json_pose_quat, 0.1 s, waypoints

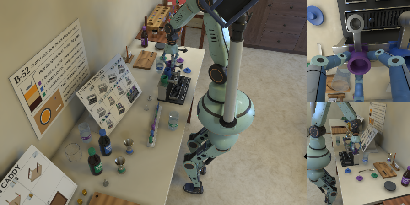R 305 -199 141, -1 0 -100, 57 82 0, 36, tips 0 -25 145, 23 14 145, -23 14 145. Base. Camera 43 1186 1094, 19 -71 -68, -96 -27 0
{"arm": {"position": [0.305, -0.199, 0.141], "rotation": [0.004, -0.299, -0.954, -0.001], "gripper": 0.036, "thumb": [0.000, -0.025, 0.145], "index": [0.023, 0.014, 0.145], "middle": [-0.023, 0.014, 0.145]}, "base": [0.000, 0.000, 0.000]}

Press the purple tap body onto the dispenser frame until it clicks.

{"arm": {"position": [0.304, -0.198, 0.130], "rotation": [0.009, -0.298, -0.955, -0.001], "gripper": 0.021, "thumb": [0.000, 0.004, 0.130], "index": [-0.014, -0.008, 0.119], "middle": [0.012, -0.007, 0.121]}}
